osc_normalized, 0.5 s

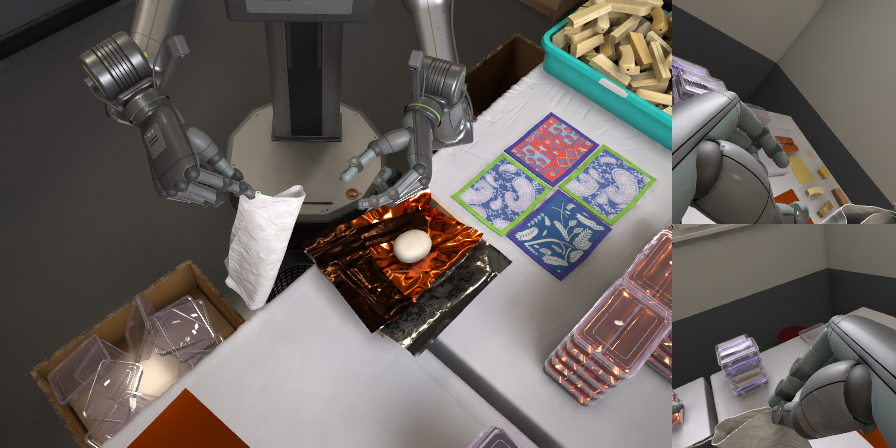R 831 -56 1157, 5 74 -67, 99 2 10, 0, tips 14 50 148, 22 61 150, 8 54 74, -12 51 67, -26 49 60. L 798 116 1119, 43 -86 -26, -89 -45 0, 24, tips 18 -27 148, 18 -85 149, 8 -52 89, -12 -48 78, -26 -46 71. Camera 1337 61 1842, -55 2 -84, 1 100 2

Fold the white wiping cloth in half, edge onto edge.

[0.000, 0.000, 0.000, 0.000, 0.000, 0.000, 1.00, 0.000, 0.000, 0.000, 0.000, 0.000, 0.000, 0.000, 0.000, 0.000, 0.000, 0.000, 0.000, 0.000, 0.000, 0.000, -0.001, -0.216, 0.044, 0.072, 0.016, -0.131, 0.56, -0.002, 0.007, 0.000, 0.000, -0.007, 0.000, 0.000, 0.000, 0.000, 0.000, 0.000, 0.000, 0.000, 0.000, 0.000]
